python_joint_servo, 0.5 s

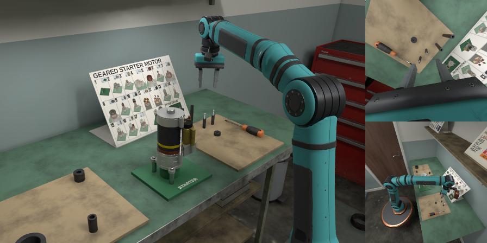R joints 30 10 76 1 94 20, 665 -344 213, 1 1 -100, 77 64 1, 49. Base. Camera 8 739 654, 52 -73 -44, -80 -59 4
arm.servo_j([0.521, 0.173, 1.329, 0.010, 1.635, 0.353])
arm.gripper.move(0.049)
base.move(0.000, 0.000, 0.000)

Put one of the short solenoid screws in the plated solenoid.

arm.servo_j([0.530, 0.192, 1.472, 0.006, 1.469, 0.262])
